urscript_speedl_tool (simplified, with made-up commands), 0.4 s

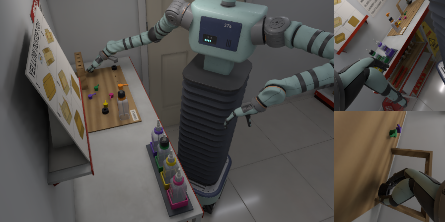R -480 831 1377, -67 69 27, -37 0 -93, 28, tips 13 18 104, 18 59 105, 3 59 105. L 303 697 729, 0 100 0, 100 0 4, 81, tips 13 10 103, 18 -89 104, 3 -90 105. Base. Camera 879, 1 65 76, 100 -1 0

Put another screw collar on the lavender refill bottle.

right: speedl(in_tool([-0.006, -0.007, -0.012, 0.00, 0.00, 0.00]), a=5)
right: rq_move(212)
right: set_thumb([0.000, 0.000, 0.000])
right: set_index([0.000, 0.000, 0.000])
right: set_middle([0.000, 0.000, 0.000])
left: speedl(in_tool([0.000, 0.000, 0.000, 0.00, 0.00, 0.00]), a=5)
left: rq_move(0)
left: set_thumb([0.000, 0.000, 0.000])
left: set_index([0.000, 0.000, 0.000])
left: set_middle([0.000, 0.000, 0.000])
set_base([0.000, 0.000, 0.000])
